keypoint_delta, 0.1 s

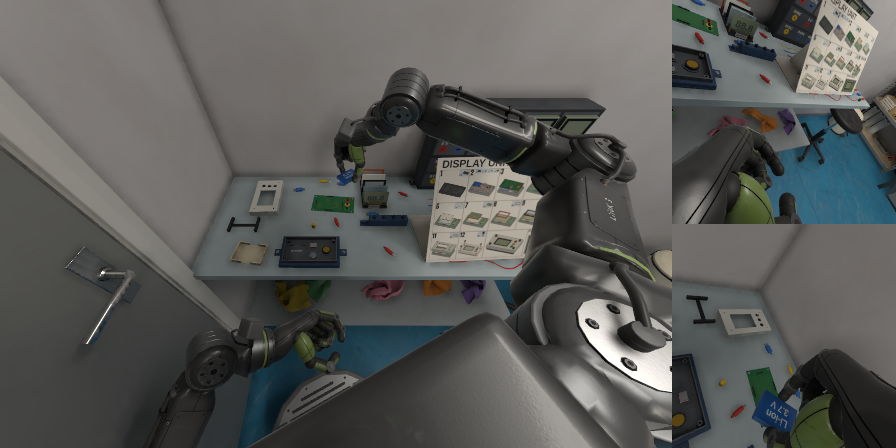R 30 340 454, 0 100 0, -62 0 78, 18, tips 15 24 124, 15 68 125, 6 45 64, -10 42 58, -22 41 52. L 13 481 97, 84 40 -36, -27 -27 -92, 10, tips 17 -29 106, 18 -65 108, 6 -43 74, -10 -40 66, -21 -39 60. Base. Head -25 49. Camera 596, 0 76 65, 100 0 0

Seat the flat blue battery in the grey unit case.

R477539475489500511513500490t501508499i501493499m500500500r500500500l501499501 L500500500499499496501501504t500500500i500500500m500500500r500500500l500500500 B500500500 E501500
